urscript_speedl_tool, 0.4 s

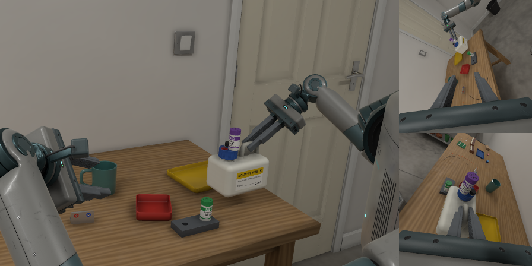R 186 527 1440, -72 65 -26, -55 -30 78, 15. L -159 402 867, 34 45 83, 45 70 -56, 51. Camera 1517, 2 33 94, 100 -7 0

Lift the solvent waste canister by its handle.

speedl(in_tool([0.184, -0.008, 0.049, 0.06, 0.03, -0.05]), a=5) # right
rq_move(255) # right
speedl(in_tool([0.019, -0.073, 0.036, -0.57, -0.11, 1.48]), a=5) # left
rq_move(154) # left
